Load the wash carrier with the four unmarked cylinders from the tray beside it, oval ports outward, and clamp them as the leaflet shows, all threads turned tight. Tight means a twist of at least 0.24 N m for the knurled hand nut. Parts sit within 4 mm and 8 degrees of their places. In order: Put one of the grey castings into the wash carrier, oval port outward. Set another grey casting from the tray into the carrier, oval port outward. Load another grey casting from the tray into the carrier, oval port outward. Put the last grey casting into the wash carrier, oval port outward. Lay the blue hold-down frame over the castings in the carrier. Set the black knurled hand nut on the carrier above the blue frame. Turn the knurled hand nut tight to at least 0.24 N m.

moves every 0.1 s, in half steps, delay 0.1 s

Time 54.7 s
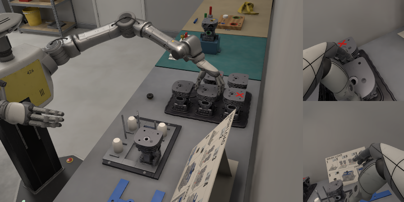C537 R410645432577550540559467426104t509490633i525612635m507613635r489613631e320688378 L558690519490597478407498536092t509505634i525397636m506397635r488396631e464628585

L496466500t500463502
L496466500t500463502r500505500
L496472500t500463502
Lt500463502
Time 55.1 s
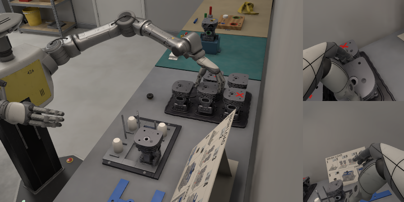C537 R410645432577550540559467426104t509490633i525612635m507613635r489613631e320688378 L558687519490597478407499536092t509505634i525397636m506397635r488397632e463626585

Lt500463502r500506501
Lt500463502
Lt500463502
Lt500463502r500505500
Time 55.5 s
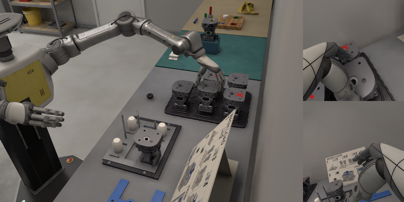C537 R410645432577550540559467426104t509490633i525612635m507613635r489613631e320688378 L558685519490597478407499536092t509505634i525397636m506397635r488397632e463626585

L495492501t500463502
Lt499463502
Lt499463502r501506500
Lt499463502
Lt499464502
Lt499464502
L490488489501494498500t499464502r500506501
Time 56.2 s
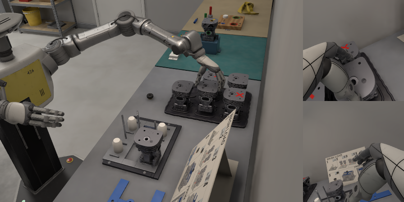C537 R410645432577550540559467426104t509490633i525612635m507613635r489613631e320688378 L558685519490597478407499536092t509506634i525397636m506397635r489397631e463626585

L484478469501484498500t499464502
L478468452500474500500t499464502e496466467
L474462438500466500500t499464502
L472460434500464500500t499464502r500505500
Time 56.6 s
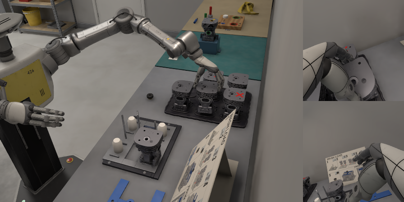C537 R410645432577550540559467426104t509490633i525612635m507613635r489613631e320688378 L556681512493597477402499522092t509506634i525397636m506397635r489397632e462621583

L470462433500464500500t499464502
L470464438502464501500t499464502i499522501
L468464441502464501500t499464502r500506501e494470433
L465466442500462500500t499464502
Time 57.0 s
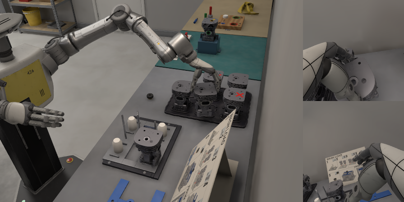C537 R410645432577550540559467426104t509490633i525612635m507613635r489613631e320688378 L550674498499597476400498495092t509506634i525397636m506397635r489397631e461614574

L462468447500462500500t499464502
L459472452502464501500t499464502r500505500
L455472454502464501500t499465502
L451476461502464501500t499465502e485480432
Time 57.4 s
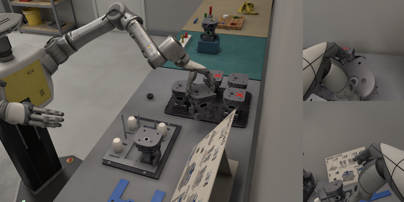C537 R410645432577550540559467426104t509490633i525612635m507613635r489613631e320688378 L544669487505597477405498470092t509506634i525397636m506397636r489397632e459608561

L446476465502464501500t499465502r500506501e482480438
L442480472502464501500t499465502e483482443
L438484479502464501500t498465502e481484449
L431488487501464503500t498465502r500505500e482482456
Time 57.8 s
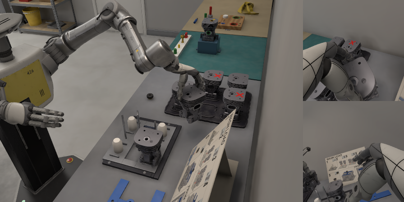C537 R410645432577549540559467426104t509490633i525612635m507613635r489613631e320688378 L532665479512597480418498443092t509506634i525398636m506397636r489397632e455603550

L426492495501464503500t498465502e480482463
L423496500501464503500t498465502e480482467
L422500502501462503500t498465502
L424506503502462504500t498465502r500506501
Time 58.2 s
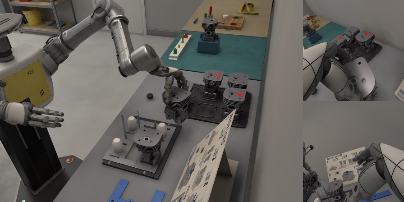C537 R410645432577549540559467426104t509490633i525612635m507613635r489613631e321688378 L517664477517597483437498423092t509506634i525398636m506397636r489397632e450597545

L429510502502464504500t498465502
L442518503502468504500t498465502i498522501
L463524503501474503500t498465502r500505500
L479524504501482503500t498466502
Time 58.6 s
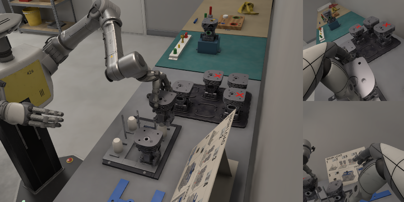C537 R410645432577549540559467426104t509490633i525612635m507613635r489613631e321688378 L504668478520597489458498409092t509506634i525398636m506397636r489397632e447595539

Lt498466502
L495500504t498466502
Lt498466502r501506501
Lt498466502
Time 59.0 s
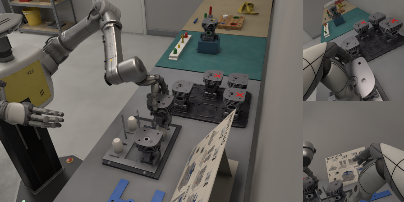C537 R410645432577549540559467426104t509490633i525612635m507613635r489613631e321688378 L503671478520597490463498407092t509506634i524398636m506397636r489397632e447596537

Lt498466502
Lt498466502r500505500
L501496505t498466502
L501496505t498466502
Lt498466502
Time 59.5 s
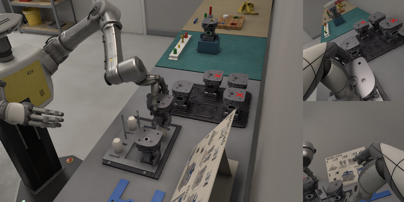C537 R410645432577549540559467426104t509490633i525612635m507613635r489613631e321688378 L503671478520597490463498407092t509506634i525398636m506397636r489397632e447596537

Lt497466502r500506501
Lt497466502
Lt497466502
L496498502501500498500t497466502r501505500
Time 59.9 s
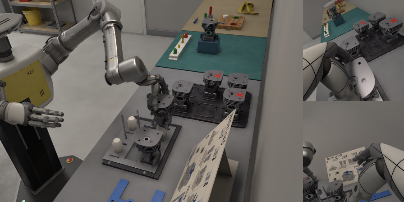C537 R410645432577549540559467426104t509490633i525612635m507613635r489613631e321688378 L503671478520597490463498407092t509506634i525398636m506397636r489397632e447597537

L496502502500500496500t497467502
L496514502500500496500t497467502
L498528503t497467502e507514485
L498538503t497467502e508518484
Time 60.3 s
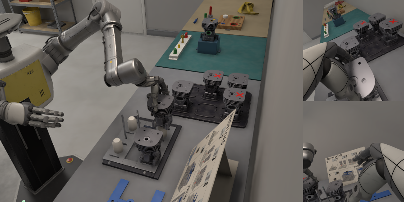C537 R410645432577549540559467426104t509490633i525612635m507613635r489613631e321688378 L503673478522597491463499407092t509506634i525398636m506397636r489397632e447597536

L498540503t497467502e508520486
L498536503t497467502
L498528503t497467502r500506501
L498522503t497467502
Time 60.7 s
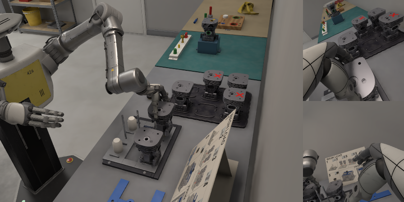C537 R410645432577549540559467426104t509490633i525612635m507613635r489613631e320688378 L503682478522597491463500407092t509506634i525398636m506397636r489397632e449600535

L496520502t497467502
L496518502t497467502r500505500
L498514503t497467502
L499506502t497466502
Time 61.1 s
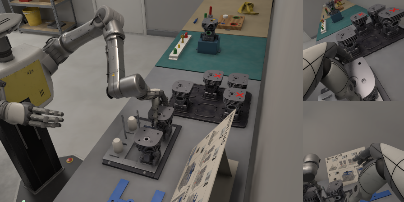C537 R410645432577549540559467426104t509490633i525612635m507613635r489613631e320688378 L503688478522597491463500407092t509506634i525398636m506397636r489397632e450603534

Lt497466502
Lt497467502
Lt497467502r500506501
L498502503t497473502i499517501m500509500r500505501
L498500503t499490502i500507501m500503500r500502500
Lt500501500i500499500m500499500r500499500
L499498502
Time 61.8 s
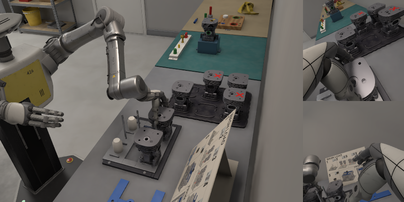C537 R410645432577549540559467426104t509490633i525612635m507613635r489613631e320688378 L503689478522597491463499407092t509506634i525398636m506397636r489397632e451604534

L499496502i500499500m500499500r500499500
L497496501t500499500m500499500r500499500
L497494501t500499500i500498500m500497500r500497500
L497480501t500501500i500497500m500497500r500496500
L498462499t500501500r500497500
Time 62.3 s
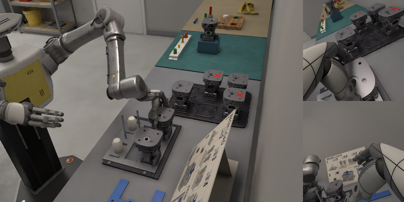C537 R410645432577549540559467426104t509490633i525612635m507613635r489613631e320688378 L503688478522597491463499407098t509508633i525394636m506394636r489394632e450604533

L497444501
L497436501i500497500m500496500r500496500
L500446504e488480500
L502460508
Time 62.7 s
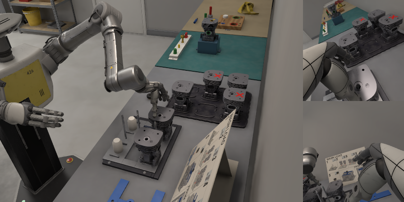C537 R410645432577549540559467426104t509490633i525612635m507613635r489613631e320688378 L502677477522597490463499407102t509509633i525390636m506390636r489390632e448599535

L502478508i500499500
hold
hold
hold
hold
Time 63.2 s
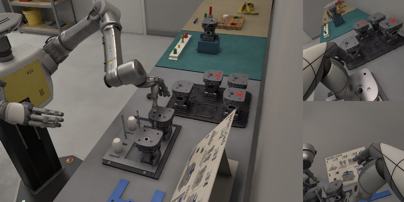C537 R410645432577549540559467426104t509490633i525612635m507613635r489613631e320688378 L503673478522597491463499407103t509509633i525389635m507389636r489388632e447597536

B500504500
B501512500
B502522500
B503531500
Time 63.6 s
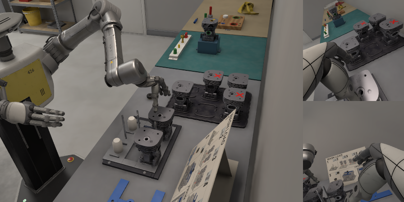C537 R411645433578549540559467426104t509490633i525612635m507613635r489613631e322688380 L504673479523597491463500407103t509509633i525390636m506389636r489388632e448597538

B504539500
B504547500
B505554500
B506559500
